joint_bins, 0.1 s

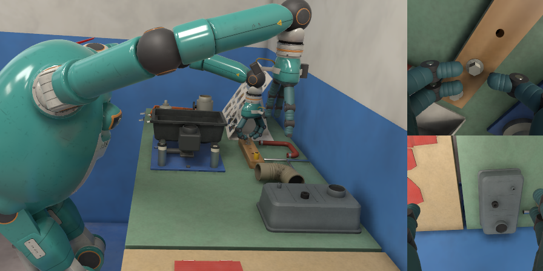R joints 132 70 -91 59 108 -105 -73, 589 -363 302, 0 0 -100, 0 100 0, 126, tips 0 -75 146, 12 74 147, -12 74 147. L joints 110 50 -90 57 -77 79 -119, 650 231 49, 0 0 -100, -85 -52 0, 25, tips 0 21 129, 12 -20 131, -12 -20 130. Torso joints 409. Base. Camera 316 -1290 572, 10 94 -32, 99 -8 7

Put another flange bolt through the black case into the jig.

128 128 128 128 128 128 128 255 128 128 128 128 128 128 128 128 128 126 127 128 128 128 126 129 50 128 128 128 128 128 128 128 128 128 128 128 128 128
